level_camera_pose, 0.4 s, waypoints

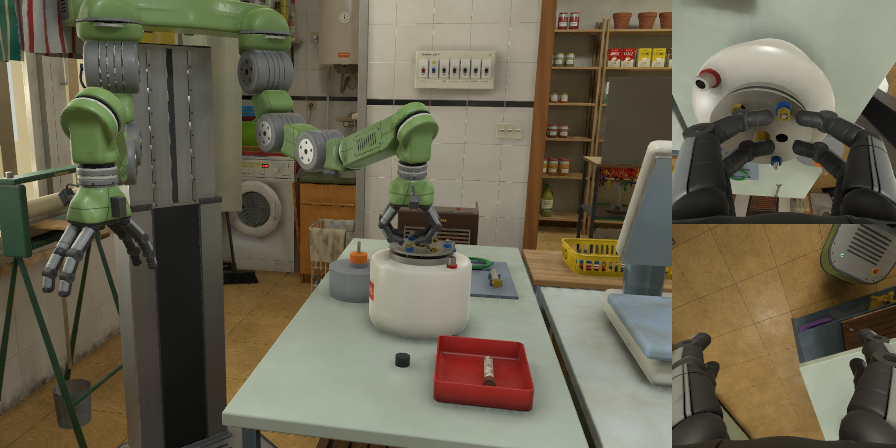R -370 296 942, -1 100 0, 49 1 87, 126, tips 19 -86 139, 18 86 140, -18 86 139, -18 -86 139. L 159 313 1260, 1 98 19, -100 0 8, 21, tips 19 18 130, 18 -18 131, -18 -17 130, -18 18 130. Base. Camera 503, 0 21 98, 100 -1 0
R407574485499600500549501587126t500500500i500500500m500500500r500500500 L540578565501598519400500508021t500500500i500500500m500500500r500500500 B500500500

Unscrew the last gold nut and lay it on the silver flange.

Rm500500499 L541578565507598518408500540021i500499500
